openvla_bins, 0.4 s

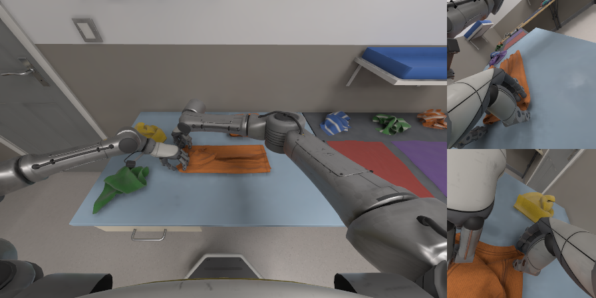R -194 -15 761, 13 69 71, -93 -16 33, 29, tips 15 28 134, 25 73 135, 7 74 135, -11 74 132. L -202 84 671, 14 64 75, -98 20 1, 30, tips 15 -28 134, 25 -74 135, 7 -74 135, -11 -74 131. Base. Head 0 48. Camera 1340, 0 -67 -75

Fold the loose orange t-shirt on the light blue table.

128 131 131 128 128 128 73 128 128 128 128 128 128 128 128 128 128 128 128 128 131 131 128 128 128 73 128 128 128 128 128 128 128 128 128 128 128 128 128 128 128 128 128
